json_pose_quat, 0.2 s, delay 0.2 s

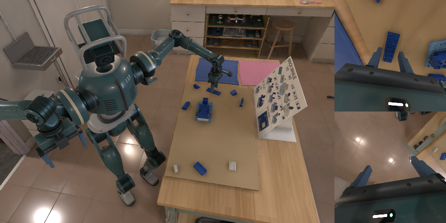R 340 -340 378, 0 0 -100, 0 100 0, 110. L 242 601 42, -1 0 -100, 22 -98 0, 46. Base. Camera 913 -364 1008, -54 45 -71, 68 74 -5
{"right": {"position": [0.340, -0.340, 0.378], "rotation": [0.000, 0.000, 1.000, 0.000], "gripper": 0.110}, "left": {"position": [0.242, 0.601, 0.042], "rotation": [0.000, -0.994, -0.108, 0.004], "gripper": 0.046}, "base": [0.000, 0.000, 0.000]}

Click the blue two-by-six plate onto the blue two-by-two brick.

{"right": {"position": [0.339, -0.340, 0.378]}, "left": {"position": [0.242, 0.602, 0.023], "rotation": [0.000, -0.994, -0.108, 0.003]}}
